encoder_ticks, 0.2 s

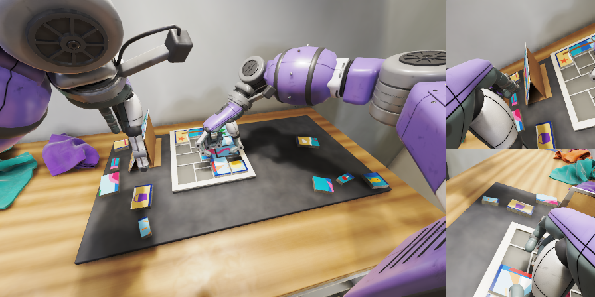R joints -52 127 75 77 139 -73 -55, 518 -211 68, -34 12 -93, 27 96 2, 31, tips 15 15 107, 16 78 108, 6 44 72, -10 41 65. L joints 121 14 -64 113 57 -115 82, 484 -31 206, 0 0 -100, -100 0 0, 96, tips 15 12 123, 21 -106 124, 4 -106 125, -13 -107 122. Torso joints 314. Base. Head -28 40. Camera 191 -40 404, 67 -37 -64, -48 -88 0
1462,3497,2904,2920,3634,1215,1425,31,15,15,107,16,78,108,6,44,72,-10,41,65,3424,2212,1325,3333,2696,738,2978,96,15,12,123,21,-106,124,4,-106,125,-13,-107,122,314,0,0,2048,1724,2503

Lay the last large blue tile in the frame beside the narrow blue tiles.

1507,3461,2903,2985,3631,1206,1472,31,16,15,107,16,78,108,6,44,74,-10,40,66,3424,2212,1324,3333,2695,738,2978,96,15,12,123,21,-106,124,4,-106,125,-13,-107,122,314,0,0,2048,1724,2503
